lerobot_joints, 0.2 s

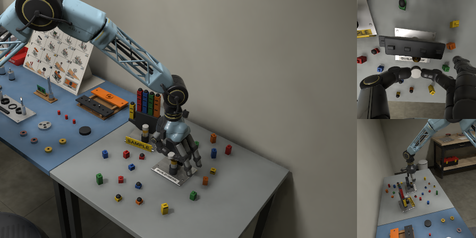R joints 19 41 8 92 -8 46 44, 774 -185 102, 3 -2 -100, 62 -79 4, 19, tips 0 -23 157, 30 97 176, 0 19 159, -30 95 177. Torso joints 448. Base. Camera 398 -1164 1022, 30 76 -58, 94 -32 7
{"j1.pos": 19.4, "j2.pos": 40.9, "j3.pos": 7.6, "j4.pos": 91.7, "j5.pos": -8.3, "j6.pos": 46.0, "j7.pos": 43.9, "grip.pos": 12, "thumb_x.pos": 0.0, "thumb_y.pos": -23.4, "thumb_z.pos": 156.7, "index_x.pos": 30.3, "index_y.pos": 97.1, "index_z.pos": 175.8, "middle_x.pos": 0.0, "middle_y.pos": 18.9, "middle_z.pos": 159.1, "ring_x.pos": -30.3, "ring_y.pos": 94.7, "ring_z.pos": 176.6, "t1.pos": 448.3, "forward.pos": 0.0, "left.pos": 0.0, "turn_left.pos": 0.0}

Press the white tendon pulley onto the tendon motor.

{"j1.pos": 19.1, "j2.pos": 41.7, "j3.pos": 7.2, "j4.pos": 91.9, "j5.pos": -8.4, "j6.pos": 45.2, "j7.pos": 44.2, "grip.pos": 3, "thumb_x.pos": 0.0, "thumb_y.pos": -9.8, "thumb_z.pos": 150.3, "index_x.pos": 30.3, "index_y.pos": 97.2, "index_z.pos": 175.8, "middle_x.pos": 0.0, "middle_y.pos": -4.1, "middle_z.pos": 146.1, "ring_x.pos": -30.3, "ring_y.pos": 94.6, "ring_z.pos": 176.6, "t1.pos": 448.4, "forward.pos": -0.1, "left.pos": 0.0, "turn_left.pos": 0.0}
